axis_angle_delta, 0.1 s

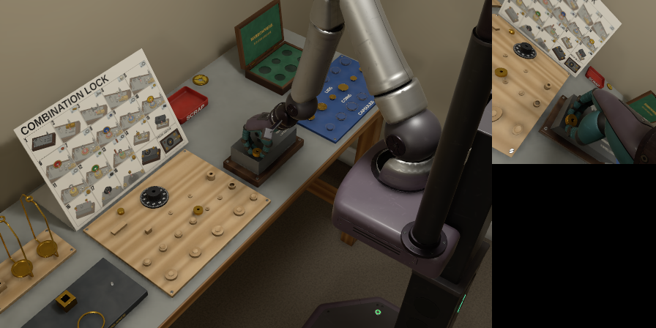R 456 -12 87, 0 1 -100, 100 0 0, 17, tips 15 30 124, 23 62 125, 6 62 125, -10 43 56, -22 42 51. Base. Camera -231 985 1272, 41 -57 -71, -81 -59 0

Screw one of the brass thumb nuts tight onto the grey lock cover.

position: 0.0 0.0 0.1; rotation: -0.02 -0.01 -1.00 24.1; gripper: 0.2; thumb: 0.2 1.8 -0.6; index: -0.1 -0.8 -0.3; middle: 0.0 -0.7 -0.3; ring: 0.0 0.0 0.0; little: 0.1 -0.1 0.1
base: 0.0 0.0 0.0
